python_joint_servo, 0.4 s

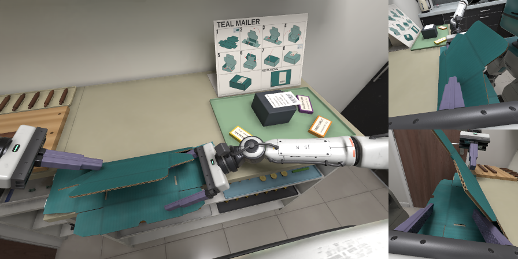R joints 52 49 -90 109 -52 25 -79, 349 19 860, -2 91 -41, 100 1 -3, 110. L joints 50 72 -62 104 129 -62 102, 406 187 948, -1 -81 -58, -100 1 -1, 0. Torso joints 379. Base. Head -12 50. Camera 142 -16 1344, 63 -13 -76, -21 -98 0
right.servo_j([0.909, 0.863, -1.570, 1.897, -0.913, 0.441, -1.379])
right.gripper.move(0.110)
left.servo_j([0.873, 1.252, -1.078, 1.816, 2.260, -1.084, 1.779])
left.gripper.move(0.000)
torso.move(0.379)
base.move(0.000, 0.000, 0.000)
head.move(-0.208, 0.873)

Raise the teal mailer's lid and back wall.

right.servo_j([1.094, 0.839, -1.724, 1.945, -1.063, 0.368, -1.136])
right.gripper.move(0.074)
left.servo_j([1.112, 1.001, -1.107, 1.377, 2.138, -1.366, 1.781])
head.move(-0.205, 0.872)
